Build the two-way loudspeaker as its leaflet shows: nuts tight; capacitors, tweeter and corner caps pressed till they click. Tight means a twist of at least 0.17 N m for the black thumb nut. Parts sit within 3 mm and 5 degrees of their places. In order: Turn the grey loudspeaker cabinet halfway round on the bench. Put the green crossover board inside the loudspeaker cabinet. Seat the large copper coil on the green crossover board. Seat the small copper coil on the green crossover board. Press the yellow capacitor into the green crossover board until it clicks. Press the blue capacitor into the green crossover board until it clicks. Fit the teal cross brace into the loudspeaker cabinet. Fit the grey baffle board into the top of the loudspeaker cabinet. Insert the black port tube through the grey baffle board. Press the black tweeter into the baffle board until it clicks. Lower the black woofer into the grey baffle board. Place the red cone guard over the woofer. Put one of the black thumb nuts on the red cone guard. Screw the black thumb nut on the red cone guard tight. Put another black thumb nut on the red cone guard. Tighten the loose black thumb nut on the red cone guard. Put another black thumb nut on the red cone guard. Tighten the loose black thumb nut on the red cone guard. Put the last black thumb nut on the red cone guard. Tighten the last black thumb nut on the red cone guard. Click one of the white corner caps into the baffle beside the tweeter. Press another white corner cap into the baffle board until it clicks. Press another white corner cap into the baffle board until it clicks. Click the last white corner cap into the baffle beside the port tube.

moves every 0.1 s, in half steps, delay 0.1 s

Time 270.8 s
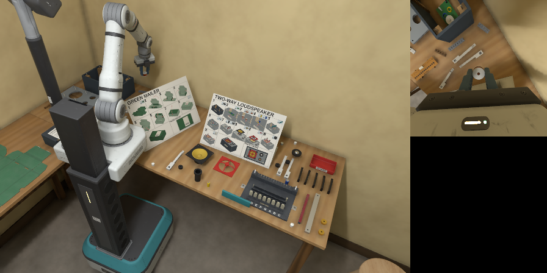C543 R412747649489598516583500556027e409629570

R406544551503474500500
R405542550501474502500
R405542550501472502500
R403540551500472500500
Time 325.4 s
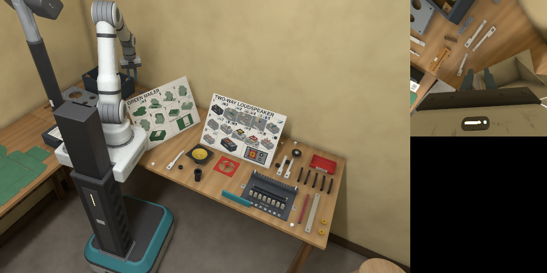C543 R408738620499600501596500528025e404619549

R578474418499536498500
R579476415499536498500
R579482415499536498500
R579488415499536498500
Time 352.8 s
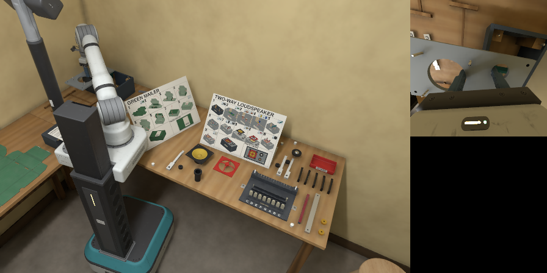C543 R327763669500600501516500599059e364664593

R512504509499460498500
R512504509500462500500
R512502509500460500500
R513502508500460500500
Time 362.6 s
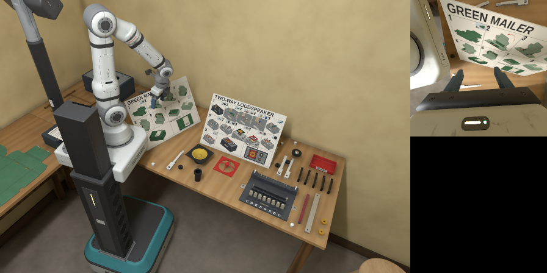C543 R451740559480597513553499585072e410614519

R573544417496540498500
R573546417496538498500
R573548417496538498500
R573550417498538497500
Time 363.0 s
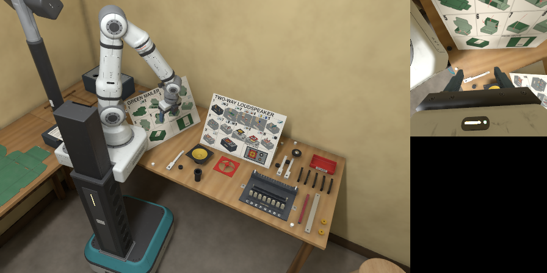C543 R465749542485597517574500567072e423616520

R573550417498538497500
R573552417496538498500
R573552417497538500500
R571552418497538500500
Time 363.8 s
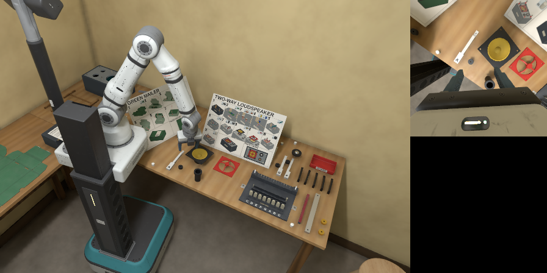C543 R493770508496598520598500518072e456629504

R560544429497532500500
R545534447499524498500
R531524465499516498500
R517512480499508498500
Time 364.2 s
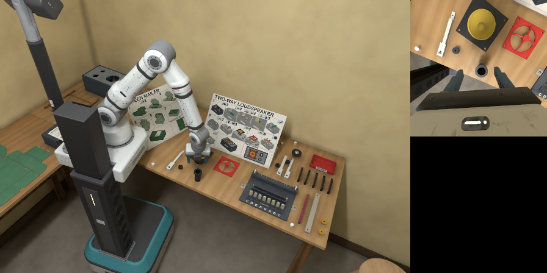C543 R503777496500598520600500500072e464636496

R507504492
R503500498
hold
R500500500
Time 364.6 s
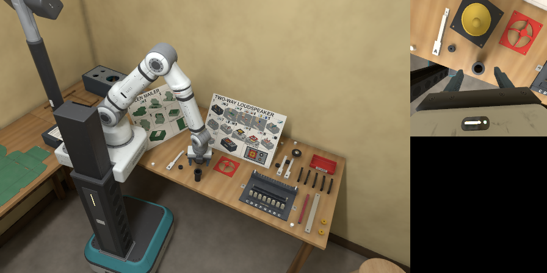C543 R504778495500598520600500499072e465637496

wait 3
R500508500498502501484
R499518498
R498536497
R498548497
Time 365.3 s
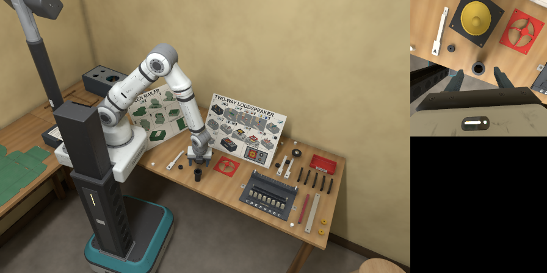C543 R504780495500598519600500498062e467639495

R498548497499500498500
R499540498
R499530498
R499522498
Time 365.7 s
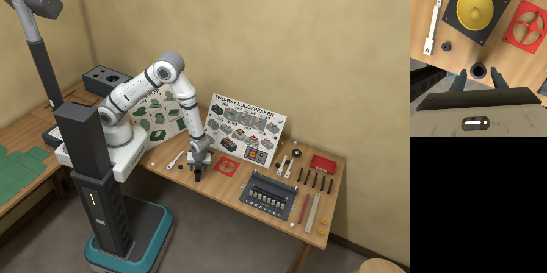C543 R504789494501598519600500498056e473645493

R500512500
hold
hold
hold
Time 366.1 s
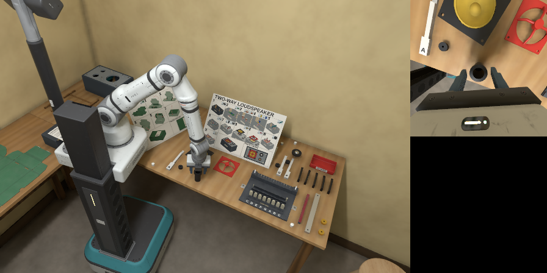C543 R504792494501598518600500498056e474646493

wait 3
R500500500500500500460
R500500500500500500460
R500500500500500500460
R500500500500500500460
R500500500500500500490
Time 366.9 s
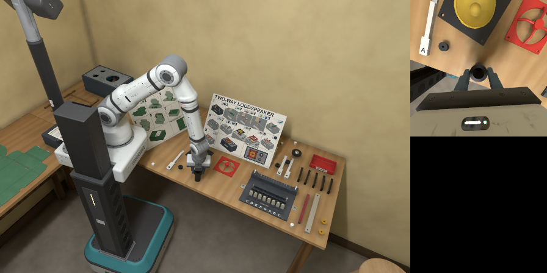C543 R504792494501598518600500498039e474646493

R500500500500500500490
R500494500500500500490
R500484500
R500468500
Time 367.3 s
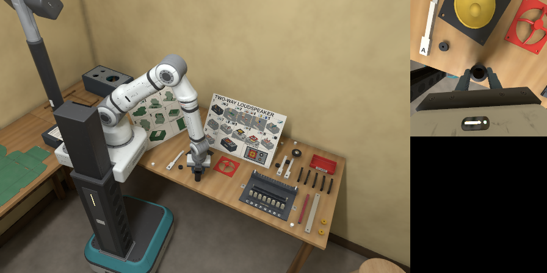C543 R504790494501598518600500498039e473645493

R500448500
R500428500
R498416501
R489412513
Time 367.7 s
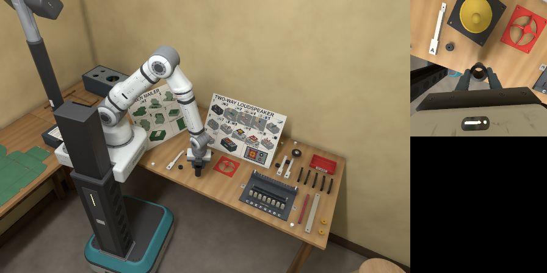C543 R504777494501598518600499498039e464636496

R476412532
R462418553
R451424568
R447432576
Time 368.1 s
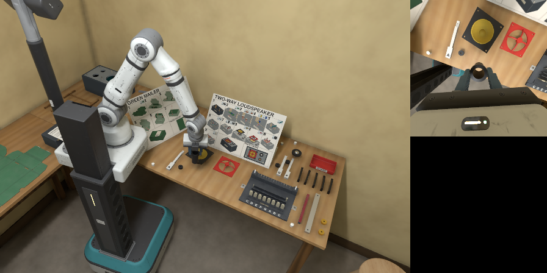C543 R496760504501598518600499498039e447624505

R442438580
R440444581
R440448584
R438448585501498502500
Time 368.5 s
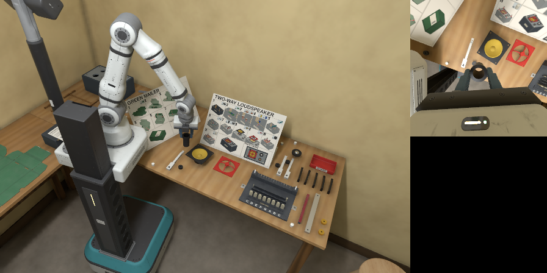C543 R484748520501598518600499498039e427616513

R437450586
R437452586
R438454588
R438454588
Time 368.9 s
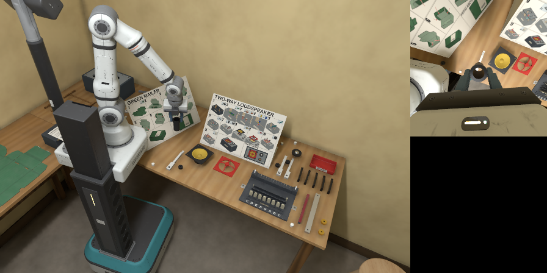C543 R471738538501598518600499499039e407613516

R438456588
R436458589501500502500
R437460591
R437460591
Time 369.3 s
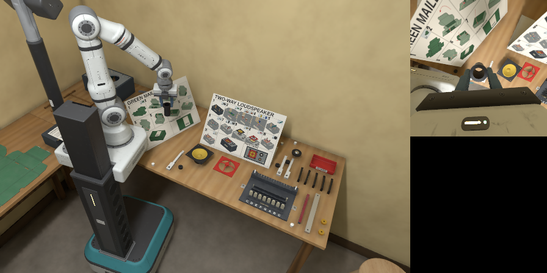C543 R458729556501598518600499499039e394614510

R436462592
R434464593
R433466591
R433470591501498502500
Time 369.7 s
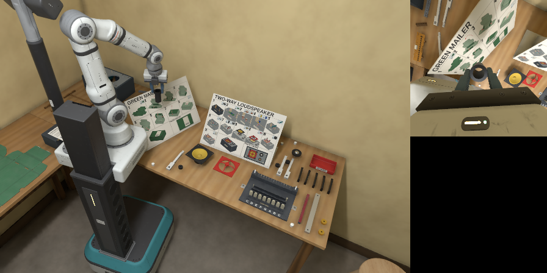C543 R444722574501598518600499499039e393614504

R431474592
R431478595
R429482596
R428488595
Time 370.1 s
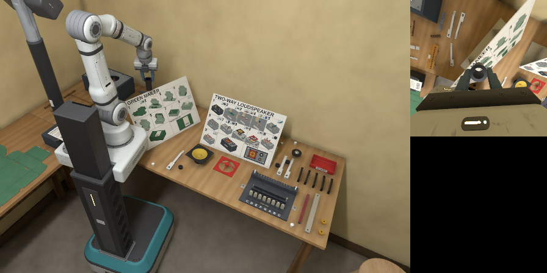C543 R430717592501598518600500499039e400614507

R427496596
R427504596
R425514594501498502500
R426520592
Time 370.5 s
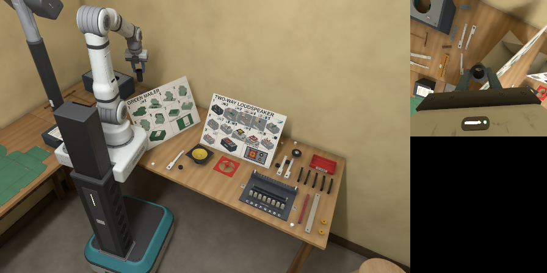C543 R415718611500598518600500500039e404614521

R425524590
R425526590
R425530590502498499500
R425532590
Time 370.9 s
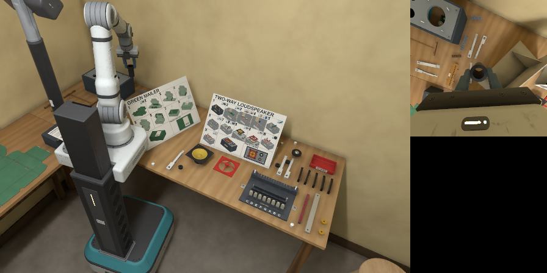C543 R399723629500598518600500500039e402616539

R425534590
R425534587
R425536587
R425536587
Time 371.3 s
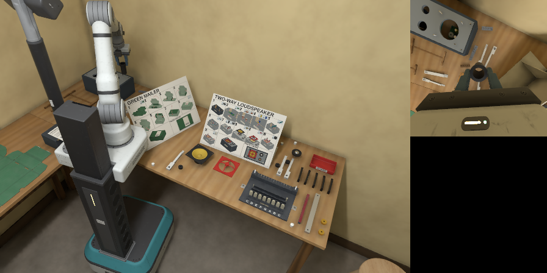C543 R384729646501598518600499501039e396623557

R427538586501498502500
R427538586
R425540584
R425540584
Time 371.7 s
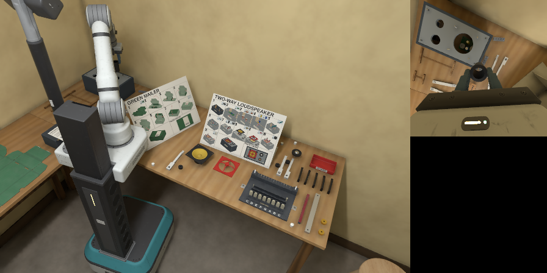C543 R368737663500598518600500502039e388634574

R427540583
R427540583
R427540583
R425540584
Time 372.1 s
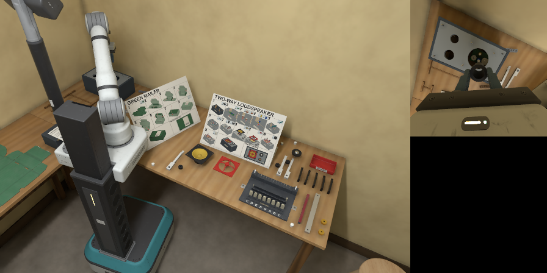C543 R353745680500598518600500502039e379650589

R427538583501498502500
R431536578
R439532569
R453526554
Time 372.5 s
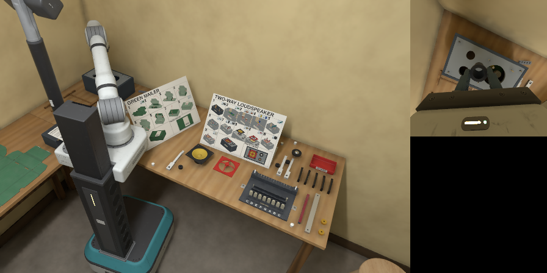C543 R339752696499598518600500502039e371673601

R469518535
R484508519
hold
hold
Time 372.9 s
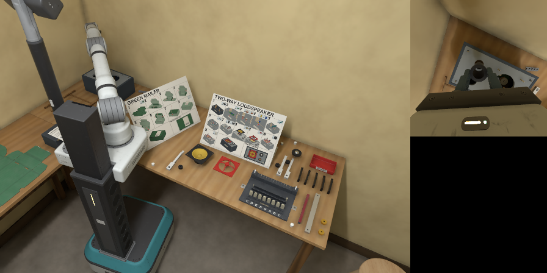C543 R334754701499598519600500502039e368684604

R500500500
hold
hold
hold
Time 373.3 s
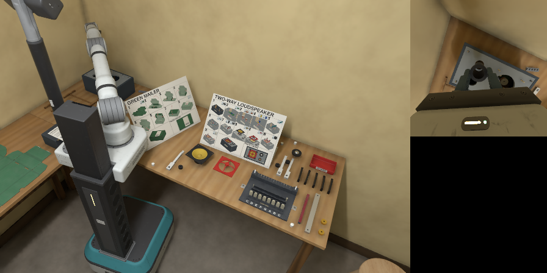C543 R334754701499598519600500502039e368684604

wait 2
R502508499
R503518500
R503528500
R501530502
R500526500
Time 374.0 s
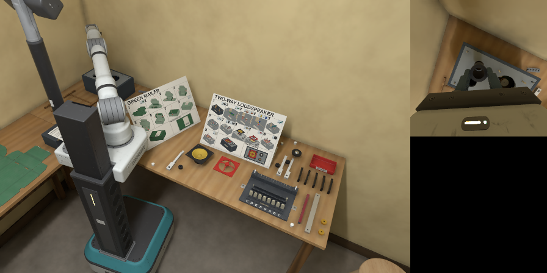C543 R335759701499598519600500502039e368686605

R500520500
R500512500
hold
hold
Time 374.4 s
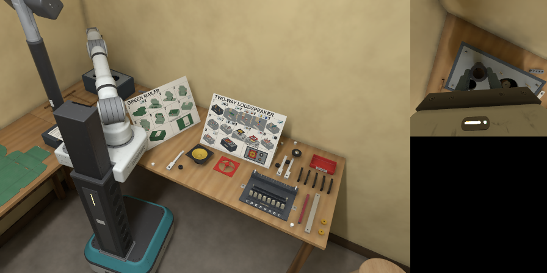C543 R335762702499598519600500502039e368687605

hold
hold
R500510500
R500520500
R500530500
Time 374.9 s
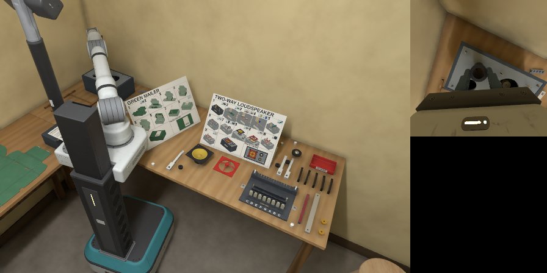C543 R335764702499598519600500502039e368688605

R500534500
R500538500
R500540500
R500534500
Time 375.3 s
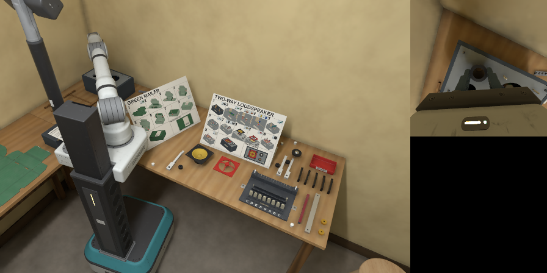C543 R335772702499598519600500502039e368692606

R500524500
R500512497
hold
hold
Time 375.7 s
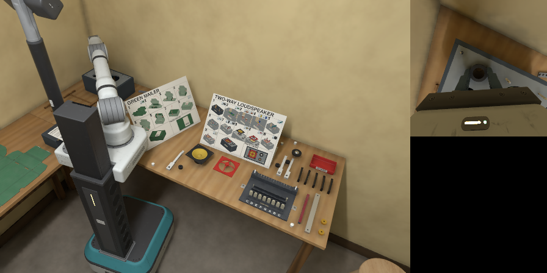C543 R335775702499598519600500502039e367693607

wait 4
R500506500499500498530
hold
hold
hold
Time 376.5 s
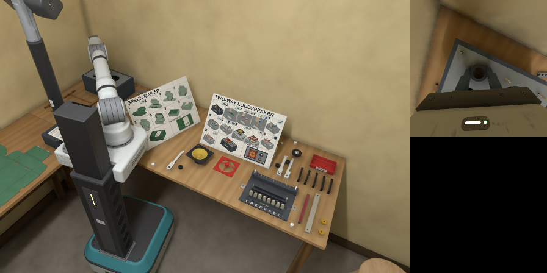C543 R335775702500598519600500502043e367694607

hold
hold
hold
hold
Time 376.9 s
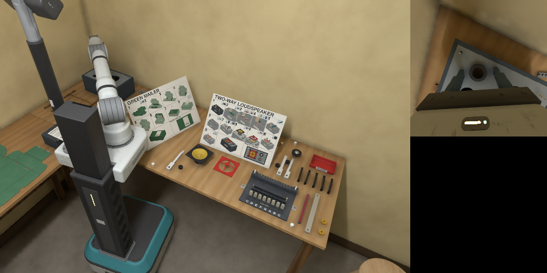C543 R335775702499598519600500502068e367694607

R499500498
R499490498
R503468498
R514442495500498500500
R531424488500496500500
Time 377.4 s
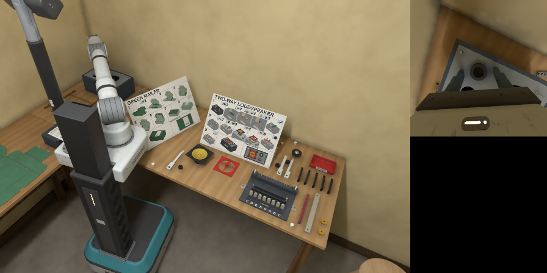C543 R335771701500598519600500503069e368689606

R551416478498494501500
R569418469497494500500
R583424464494492499500
R587432463494490499500
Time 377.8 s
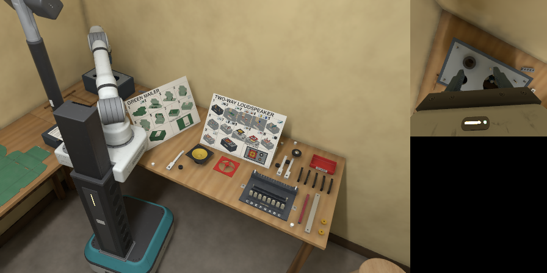C543 R347755696499598518600500507069e376669601

R589436462494488499500
R590438461494488499500
R594440459492488499500
R588446461492488499500
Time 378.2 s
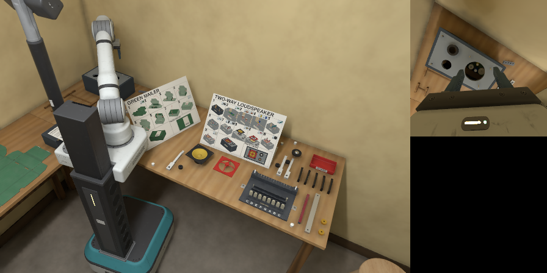C543 R365742689498599514599500515069e387653593

R576452464494490499500
R559462472496492498500
R539474482496494498500
R523488491
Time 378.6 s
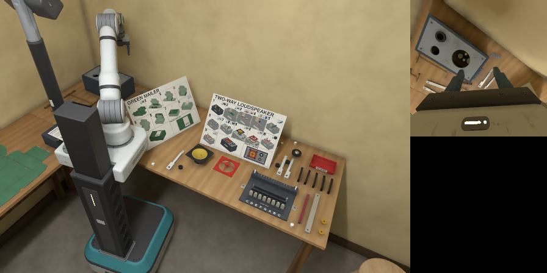C543 R380733682498599510598500522069e393646588

R508496497
hold
hold
hold
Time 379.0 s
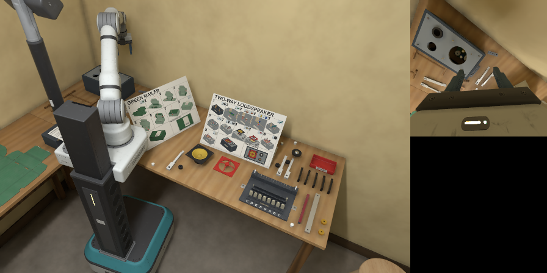C543 R382732681498600509597500523069e394646588

R500500500
hold
B496500494
B489500483
B480501467
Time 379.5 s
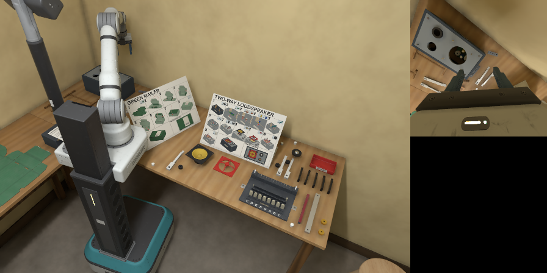C543 R382732681498600509597500522069e393646586

R502496496 B472501451
B464500438
R504500499 B458501422
B453501407
